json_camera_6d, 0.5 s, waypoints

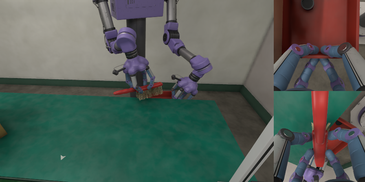R 33 -21 838, 30 82 48, 33 -56 76, 50, tips 0 -33 178, 38 0 178, 0 37 178, -34 0 178. L 252 65 981, -40 75 53, -62 -64 44, 12, tips 0 18 178, 16 1 178, -2 -14 177, -14 -2 177. Camera 1301, -2 -82 -57
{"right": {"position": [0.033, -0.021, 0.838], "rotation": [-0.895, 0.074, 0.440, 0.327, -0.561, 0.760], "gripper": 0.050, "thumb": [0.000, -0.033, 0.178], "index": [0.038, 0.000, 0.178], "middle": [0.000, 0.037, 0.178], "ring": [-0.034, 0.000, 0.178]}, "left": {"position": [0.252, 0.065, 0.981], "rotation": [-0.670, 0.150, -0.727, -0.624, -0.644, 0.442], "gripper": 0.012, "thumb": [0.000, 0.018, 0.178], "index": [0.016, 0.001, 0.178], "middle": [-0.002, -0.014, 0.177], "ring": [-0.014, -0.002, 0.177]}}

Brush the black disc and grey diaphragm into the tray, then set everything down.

{"right": {"position": [0.027, -0.018, 0.829], "rotation": [-0.889, 0.064, 0.453, 0.344, -0.560, 0.754], "gripper": 0.035, "thumb": [0.000, -0.020, 0.173], "index": [0.020, -0.008, 0.170], "middle": [-0.007, 0.019, 0.170], "ring": [-0.017, 0.006, 0.171]}, "left": {"position": [0.258, 0.061, 0.987], "rotation": [-0.669, 0.148, -0.729, -0.623, -0.646, 0.441], "gripper": 0.000, "thumb": [0.000, 0.016, 0.177], "index": [0.009, -0.002, 0.174], "middle": [-0.001, -0.010, 0.175], "ring": [-0.010, -0.002, 0.176]}}
